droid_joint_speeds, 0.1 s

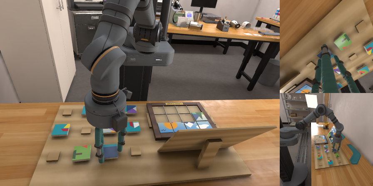R joints -9 33 44 92 -14 52 -40, 589 -144 39, -1 0 -100, 4 -100 0, 59. Torso joints 736. Base. Camera 931 -130 483, -81 16 -56, 14 99 8

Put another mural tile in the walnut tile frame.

[0.01, -0.02, -0.11, 0.01, -0.03, 0.11, -0.02, 0.63, 0.000, 0.000, 0.000, 0.00]
